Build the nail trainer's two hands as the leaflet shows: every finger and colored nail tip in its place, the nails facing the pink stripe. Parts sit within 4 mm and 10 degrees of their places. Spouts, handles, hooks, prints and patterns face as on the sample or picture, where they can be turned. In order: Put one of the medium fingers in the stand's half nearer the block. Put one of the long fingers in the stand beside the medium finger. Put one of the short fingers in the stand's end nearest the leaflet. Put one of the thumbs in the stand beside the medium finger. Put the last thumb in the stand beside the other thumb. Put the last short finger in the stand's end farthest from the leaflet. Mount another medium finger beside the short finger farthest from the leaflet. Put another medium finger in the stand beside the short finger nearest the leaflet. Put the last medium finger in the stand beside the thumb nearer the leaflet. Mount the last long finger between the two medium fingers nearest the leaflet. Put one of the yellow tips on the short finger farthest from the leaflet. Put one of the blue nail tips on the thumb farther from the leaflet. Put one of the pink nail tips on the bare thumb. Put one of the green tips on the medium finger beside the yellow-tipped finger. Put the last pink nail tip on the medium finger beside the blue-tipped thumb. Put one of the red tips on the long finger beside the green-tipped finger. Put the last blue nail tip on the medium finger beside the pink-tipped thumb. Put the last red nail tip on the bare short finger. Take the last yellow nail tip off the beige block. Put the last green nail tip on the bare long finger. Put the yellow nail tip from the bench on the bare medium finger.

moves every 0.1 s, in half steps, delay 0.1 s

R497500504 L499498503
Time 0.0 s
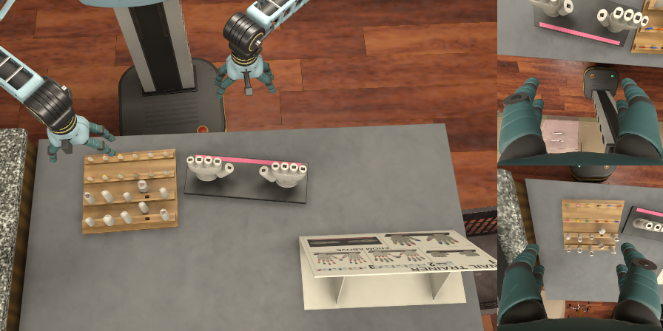C570 R407786366500600500599500512112t519434631i519566631m481566631r481434631e353744419 L500795412500600500401500488112t519566631i519434631m481434631r481566631e544752473

B501503500
B504511501
B508523503
L504502500 B511534504
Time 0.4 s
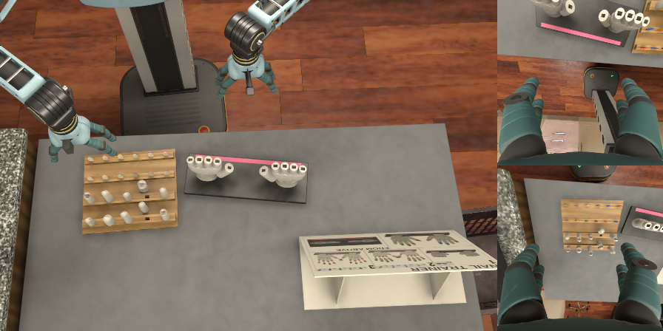C570 R410787365501600500599499512112t519434631i519566631m481566631r481434631e357744418 L503794411501600500401501488112t519566631i519434631m481434631r481566631e548752473

R513498499 B514544505
B517552506
B519558507
B520562507
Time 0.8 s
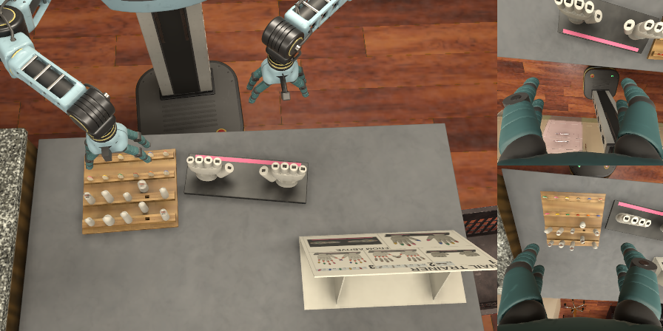C570 R435786361500600500599500514112t519434631i519566631m481566631r481434631e380744413 L527795408500600500401500486112t519566631i519434631m481434631r481566631e570752470

B520563507
B520561507
B519557507
R495500503 B517551506
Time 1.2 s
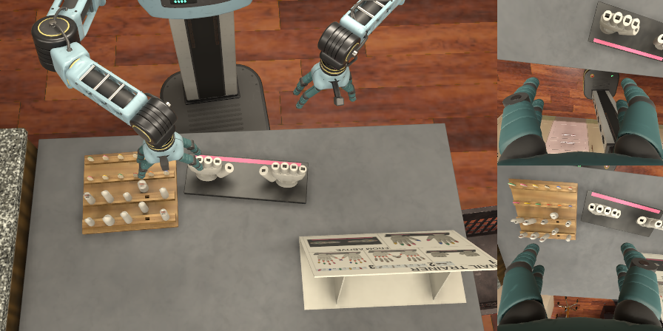C570 R465786356500600500599500516112t519434631i519566631m481566631r481434631e408743407 L556795405500600500401500484112t519566631i519434631m481434631r481566631e596752468

B514543505
B511533504
B507522503
B504511501
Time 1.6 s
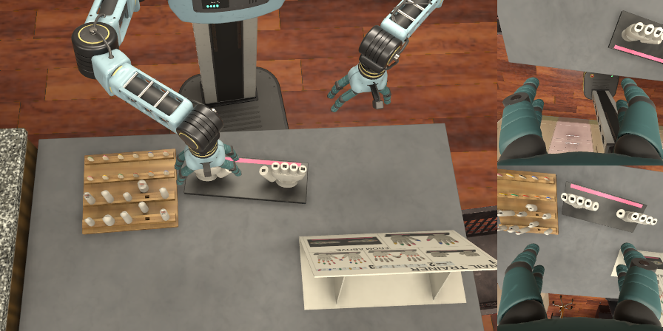C570 R482787353499600500599501517112t519434631i519566631m481566631r481434631e424744404 L572795404500600500401500483112t519566631i519434631m481434631r481566631e612752467

hold
hold
hold
hold
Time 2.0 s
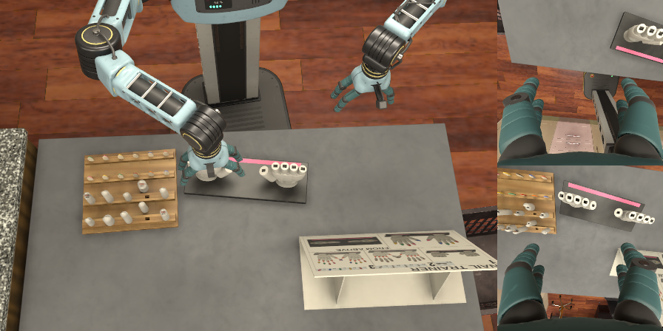C570 R481787353500600500599500517112t519434631i519566631m481566631r481434631e425744404 L571794404500600500401500483112t519566631i519434631m481434631r481566631e613752467

hold
R488500500500498500500t500509500i500491500m500491500r500509500 L494494506500512500500
R469502497501492497500t500512500i500488500m500488500r500512500 L484486509498524501500
R446516493500476491500t500511500i500489500m500489500r500511500 L478484510498538501500
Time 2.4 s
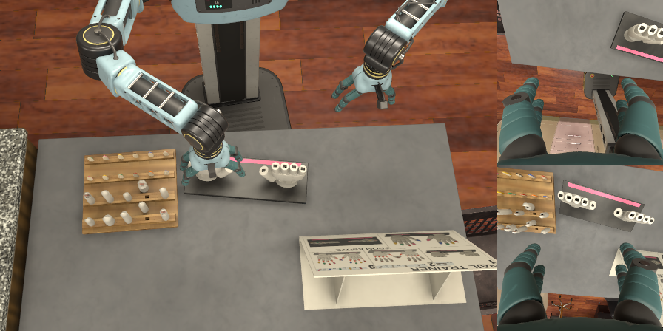C570 R481787353500600500598500518101t519442632i519559632m481559632r481441632e424744404 L572794404500600500401500488112t519566631i519434631m481434631r481566631e613752467

R432534492501460486500t500511499i500490499m500490499r500510499 L478488510496544502500
R430546493498444480500t500511500i500489500m500489500r500511500 L482492510496548502500
R430552493499436478500t500511500i500489500m500489500r500511500 L486496508496548502500
R434554495496432477500t500512500i500488500m500488500r500512500 L489496508496548502500
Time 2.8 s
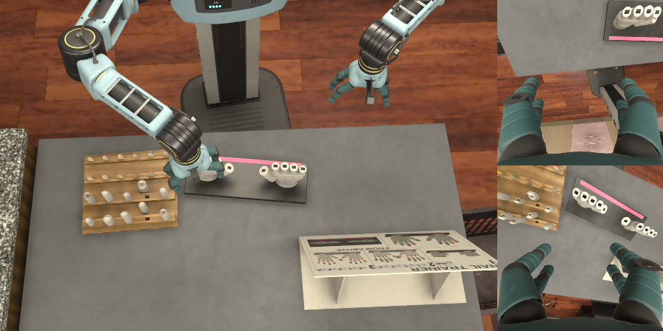C570 R470793351509600501590491543076t519455631i519547631m481547631r481453631e412749405 L569793405498600498401499513112t519566631i519434631m481434631r481566631e613752468

R435554494494432476500t500512500i500489500m500489500r500511500 L489496508498548501500
R436554496491432475500t500512500i500489500m500489500r500511500 L489496508498548501500
R437554498489434476500t500512500i500488500m500488500r500512500 L489496508497548499500
R436556499487434475500t500511500i500488500m500488500r500512500 L488496507496548500500
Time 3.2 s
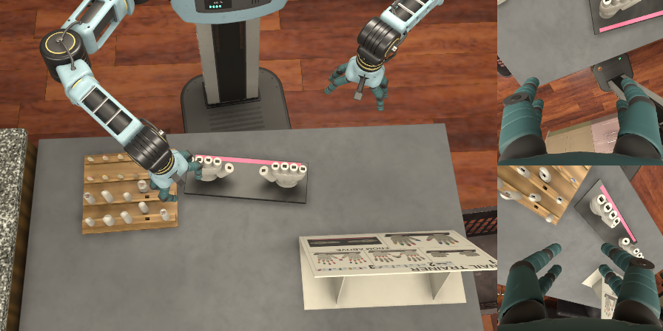C570 R461802350522598503566483573049t519469631i519534631m481534631r481466631e400756408 L567792406497600498408499539112t519566631i519434631m481434631r481566631e613753468

R436556501484434475500t500505500i500488500m500488500r500512500 L489496506496548500500
R436558501484434475500t500504500i500494500m500494500r500506500 L490498508496548502500e499494503
R436558501481434474500i500498499m500498499r500502499 L490498508496548502500e500494504
R436560501479436475500t500507499i500493498m500493498r500507498 L490498508496548500500e501500502
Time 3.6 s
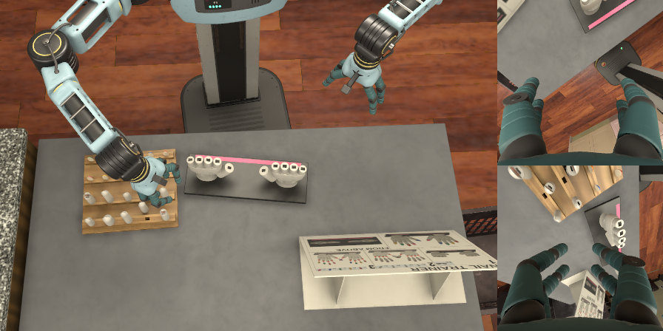C570 R451811350534594505532483593032t519476631i519525631m481525631r481475631e392763413 L565792407496600496422499563112t519566631i519434631m481434631r481566631e613752469

R436560501477438474500t500501499i500498499m500498499r500502499 L490498508496548500500e500502500
R436562501475442475500t500504499i500493499m500493499r500507499 L490498508496548500500
R439564501476448477500t500498501i500501501m500501501r500499501 L490498508496548500500
R450558500481460483500t500498501 L490498508496550500500
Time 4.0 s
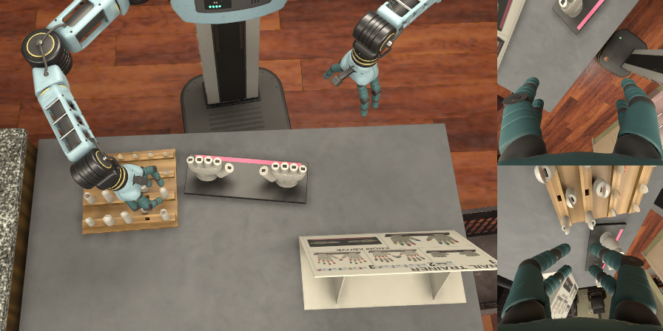C570 R441821350545589506498494600024t519480631i519520630m481520630r481480630e386769417 L564791408495600495442501581112t519566631i519434631m481434631r481566631e613753469

R463548500487474489500 L490498508495550498500
R478534501t500499500 L490498508495548498500
R489520501 L490498508495548498500
R495510503 L490498508496548500500
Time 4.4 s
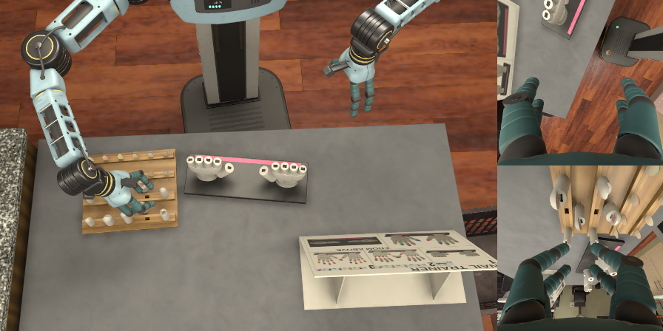C570 R436828350549587507487500599029t519477631i519522631m481522631r481478631e385772419 L562791408494600494466504594112t519566631i519434631m481434631r481566631e614754469

L490498508496548500500
L490498508495548498500
R501500502 L490498508493548499500
L490498508493548499500
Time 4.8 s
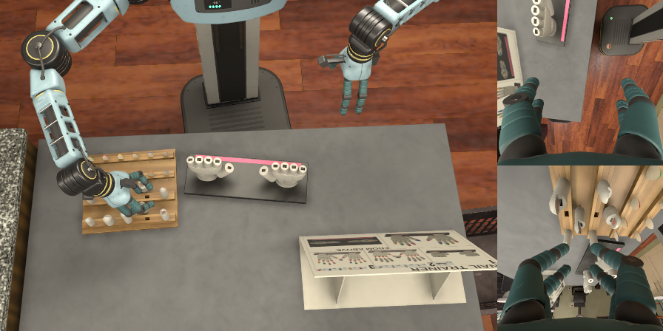C570 R436829350549587507487500599029t519477631i519522631m481522631r481478631e385772419 L561791409493599492493507600112t519566631i519434631m481434631r481566631e614754470

L490498508495546498500
L494498506496534497500
L496500505497518499500
hold
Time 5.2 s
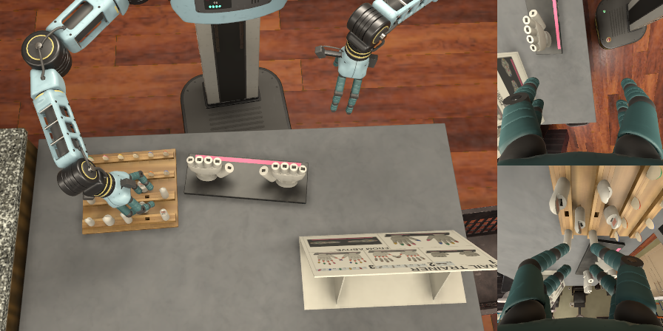C570 R436829350549587507487500599029t519477631i519522631m481522631r481478631e385772419 L559791410492599492514510599112t519566631i519434631m481434631r481566631e614755470

hold
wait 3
R500498504 L500498504
R498496505
hold
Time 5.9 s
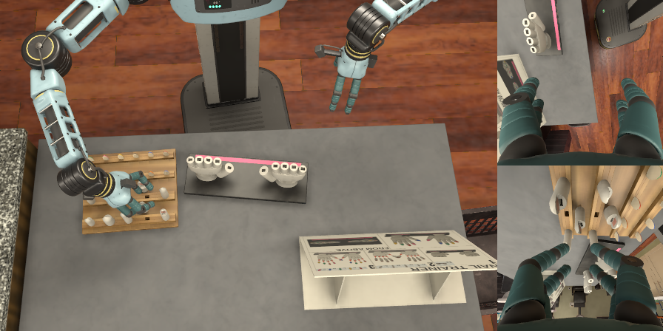C570 R436829350549587507487500599029t519477631i519522631m481522631r481478631e385772419 L559791410491599491514510599112t519566631i519434631m481434631r481566631e614755470

hold
hold
hold
R498510501
R496520500499502498500
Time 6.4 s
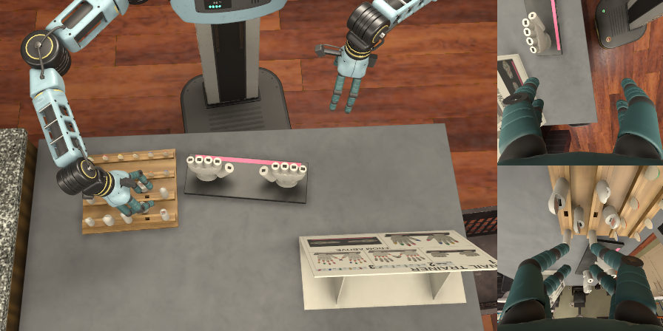C570 R436828350549587507487500599029t519477631i519522631m481522631r481478631e385772419 L559791410491599491514510599112t519566631i519434631m481434631r481566631e614755470

R496530500
R496532502
R499538503500502500500
R499540503
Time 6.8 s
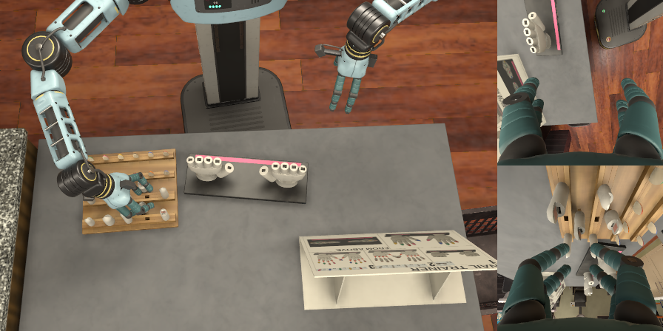C570 R435833350550587506487500599029t519477631i519522631m481522631r481478631e385774419 L559791410491599491514510599112t519566631i519434631m481434631r481566631e614755470

R501544502
R499540503
R499532503
R499520503t500506500i500494500m500494500r500506500
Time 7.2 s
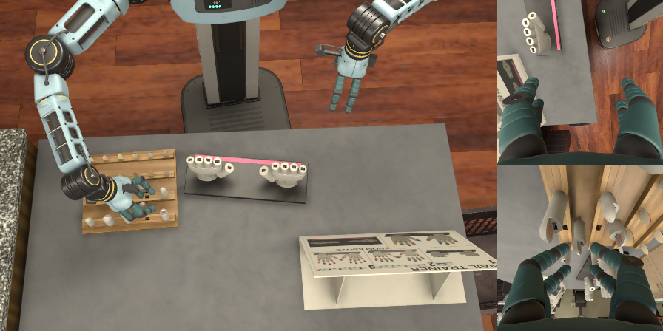C570 R435840350549587506488500599029t519477631i519522631m481522631r481478631e386776419 L559791410491599491514510599112t519566631i519434631m481434631r481566631e614755470

R501510502t500504499i500495499m500495499r500505499
R501506502t500513496i500481493m500481493r500519493
Rt500505500i500495500m500495500r500505500
Rt500500501i500500501m500498501r500502501
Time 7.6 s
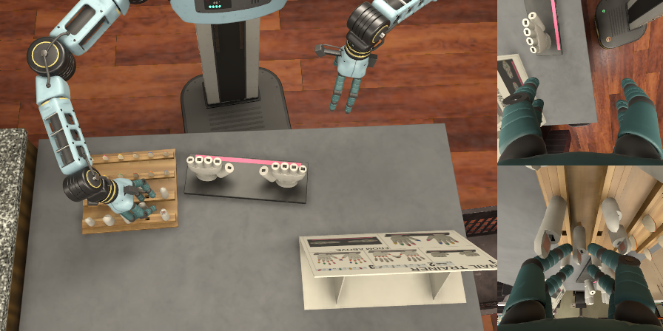C570 R435842350549587506488500599014t519484630i519514629m481512629r481488629e386777418 L559791410491599491514510599112t519566631i519434631m481434631r481566631e614755470

Rm500503503r500497503
Rt500510496i500482493m500486494r500514494
Rt500521489i500468482m500471482r500529482
R499498503t500525486i500464477m500467477r500533477
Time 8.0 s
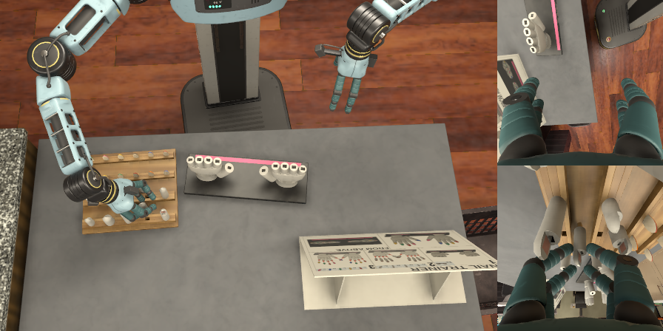C570 R435842350549587506488500599013t519485631i519514630m481507628r481493628e386777418 L559791410491599491514510599112t519566631i519434631m481434631r481566631e614755470

R499488503t500522488i500468479m500476483r500524483
R499478503t500522489i500467479m500476484r500524484
R501460502
R501448502i500466479m500475484r500525484
